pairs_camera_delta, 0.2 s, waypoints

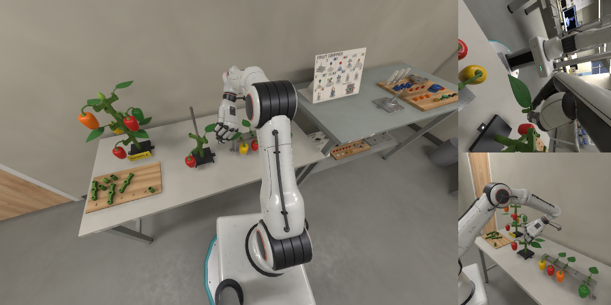R -49 -72 790, -52 63 58, 34 77 -53, 0, tips 21 54 176, 23 81 177, 9 64 89, -14 61 79, -31 59 72. Base. Camera 801, 0 -60 -80

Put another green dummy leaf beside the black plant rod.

position x=-20 y=-4 z=-16 rotation rx=-3.1 ry=+9.4 rz=+14.2 thumb thumb_x=+3 thumb_y=+20 thumb_z=-7 index index_x=+3 index_y=-21 index_z=-8 middle middle_x=+0 middle_y=-1 middle_z=+0 ring ring_x=+0 ring_y=+0 ring_z=+0 little little_x=+1 little_y=-1 little_z=+1 | base forward=+0 left=+0 turn_left=+0.0
